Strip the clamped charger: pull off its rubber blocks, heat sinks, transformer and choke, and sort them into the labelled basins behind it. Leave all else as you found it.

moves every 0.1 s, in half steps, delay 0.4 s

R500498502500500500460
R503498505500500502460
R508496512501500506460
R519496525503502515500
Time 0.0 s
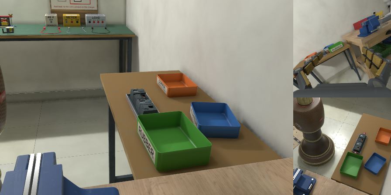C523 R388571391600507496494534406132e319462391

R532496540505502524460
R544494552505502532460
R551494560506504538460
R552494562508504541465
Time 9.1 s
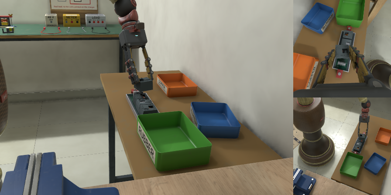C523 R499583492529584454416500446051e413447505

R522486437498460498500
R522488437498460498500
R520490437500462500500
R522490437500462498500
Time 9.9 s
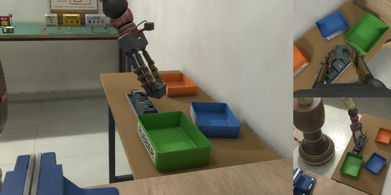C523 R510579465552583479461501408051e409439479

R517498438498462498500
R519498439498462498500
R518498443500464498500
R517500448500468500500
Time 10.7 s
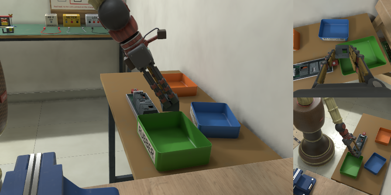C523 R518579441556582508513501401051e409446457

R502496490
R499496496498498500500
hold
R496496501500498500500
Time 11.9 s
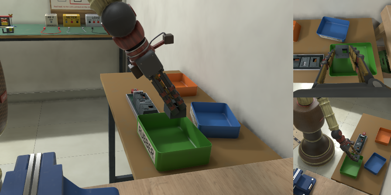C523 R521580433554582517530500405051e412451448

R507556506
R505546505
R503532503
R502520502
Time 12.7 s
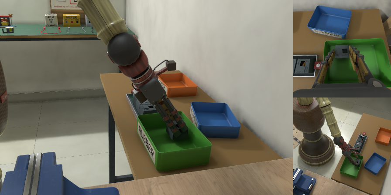C523 R525599434554582517530500405051e419465447

hold
R498496502
hold
hold
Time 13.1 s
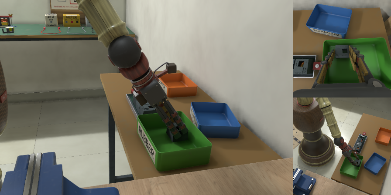C523 R525600434554582517530500405056e419466446

hold
hold
R497496505
hold
R495496505
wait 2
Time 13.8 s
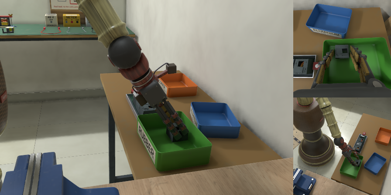C523 R525600434554582518530500405061e419466446

R496484501
R494470501
R488444497
R482426498500502500507
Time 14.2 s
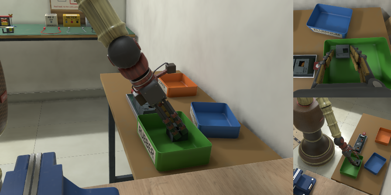C523 R525600435554582518530500405061e419466447

R479404502500506498500
R473402511500510500500
R475428529500522500500
R476464546500532502500
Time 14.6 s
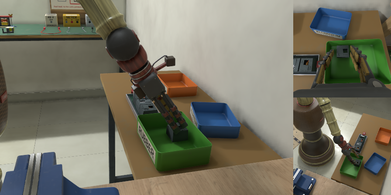C523 R523590434555582517530500405061e416458447

R477492559500538502500
R480494555500540502500
R478496555500538502500
R476494554500538500500
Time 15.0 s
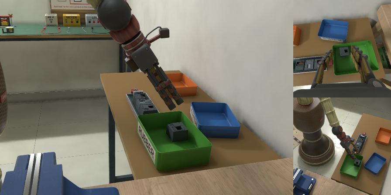C523 R519576438557582511519500402068e409447452

R476496554500538500500
R476498554500538500500
R476502554500538502500
R476504554500540502500
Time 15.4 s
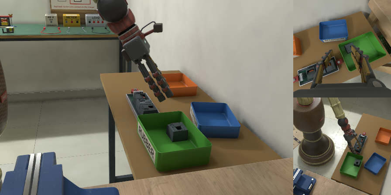C523 R515576449556582495491500400068e407441463

R474504554500540502500
R475504552500538500500
R477504552502538500500
R477506552502538500500
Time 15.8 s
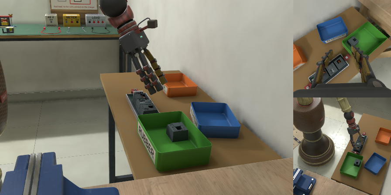C523 R511575460553583480464501407068e409436475

R478508553500538502500
R477512552500538502500
R478510553500540502500
R477510552500540500500
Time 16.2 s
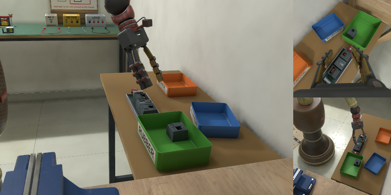C523 R507577471545583467439501421068e411437486

R477512552500538500500
R477514550502538500500
R480518545502536500500
R483526539500532500500
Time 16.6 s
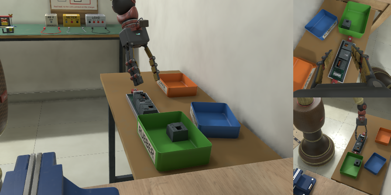C523 R502580484531583454417500444068e414442499

R489546522500522502500
R495560505500514500500
R498560489
R501546488
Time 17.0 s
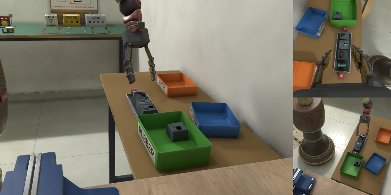C523 R498583493520584449406500465068e416447506

R500528490
R497518493
hold
hold
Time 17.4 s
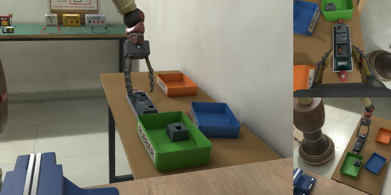C523 R498596494515584447404500473068e422459509

hold
hold
hold
hold
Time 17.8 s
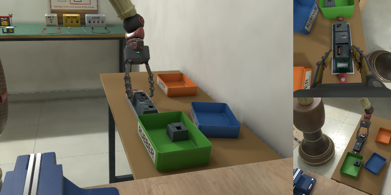C523 R498599494515584447404500473068e423460509

R499498496
hold
R499498496
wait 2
R497498495502500500489
R497498493502500500460
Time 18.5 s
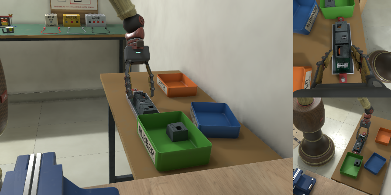C523 R498599493515584447404500473068e423460509

R497498493500500500460
R498498498500500500460
hold
R498496500500500500460
R497496497500500500460
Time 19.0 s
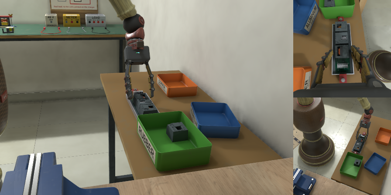C523 R498599493515584448404500473068e423460509

R497496497500500500490
R497496497500500500490
R497494497500500500490
R497488497
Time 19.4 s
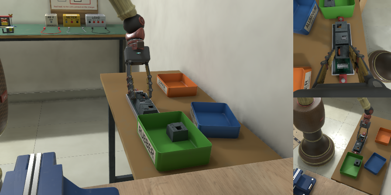C523 R498600493515584448404500473052e423461509

R497480497
R497468497
R497456497
R498454498
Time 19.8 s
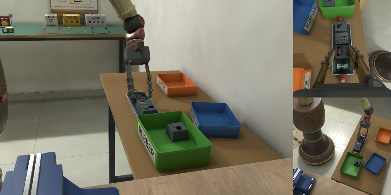C523 R498600493515584448404500473051e423460509

R502450498
R502458500
R498472498
R498484498
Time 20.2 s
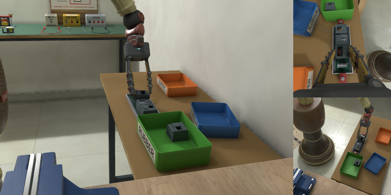C523 R497595492515584448404500473051e421457508

hold
hold
hold
R500494492500496500500
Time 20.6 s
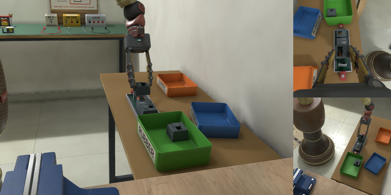C523 R498587493515584448404500473051e419452507

R502492482500490500500
R509488467500482498500
R514484454500476498500
R518480443500470498500
R521478433500464500500
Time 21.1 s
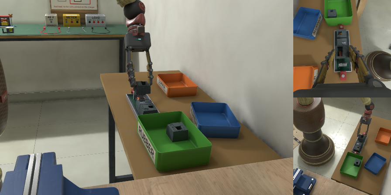C523 R498586492515584448404500472051e419452507

R523476431500460500500
R523476431500460500500
R523480433500462498500
R523482431498462498500
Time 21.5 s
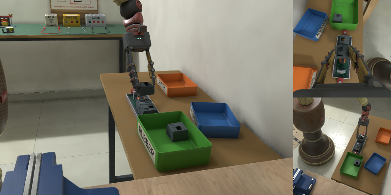C523 R501584484524584451410500457051e417447501

R523482431498462498500
R521484431500462500500
R523484433500462498500
R523488431500462498500
